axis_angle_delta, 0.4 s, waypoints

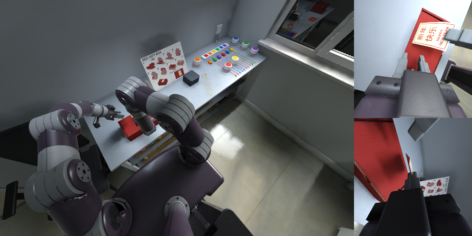R 497 -112 180, 87 -5 -50, 49 -3 87, 0. L 567 -19 180, 9 -49 -87, -98 -19 1, 30. Base. Camera -4 -42 874, 39 -32 -86, -63 -78 0

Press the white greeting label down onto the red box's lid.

right position: -0.8 -0.4 -2.5; rotation: -1.00 0.05 -0.04 0.1; gripper: 0.0
left position: 0.0 -0.2 -0.1; rotation: 0.30 -0.09 0.95 0.6
base: 0.0 0.0 0.0
